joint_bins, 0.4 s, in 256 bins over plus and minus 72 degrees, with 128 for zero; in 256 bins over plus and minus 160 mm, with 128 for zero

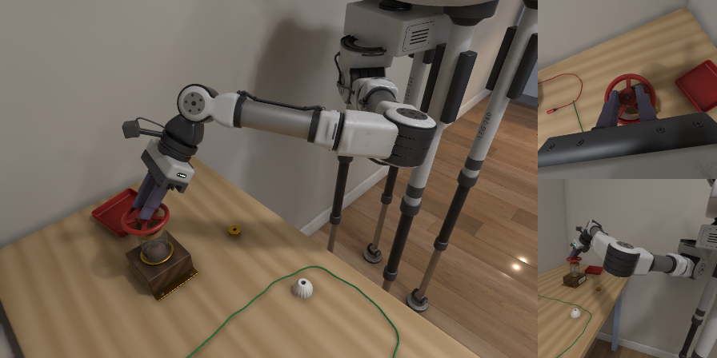R joints -66 98 80 105 -71 -70 131, 854 124 1042, 64 6 -77, 9 -100 0, 27. Torso joints 628. Base. Camera 876 679 1502, -36 -69 -62, -88 47 -2

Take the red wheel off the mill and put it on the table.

127 133 121 132 121 123 127 40 128 128 128 128
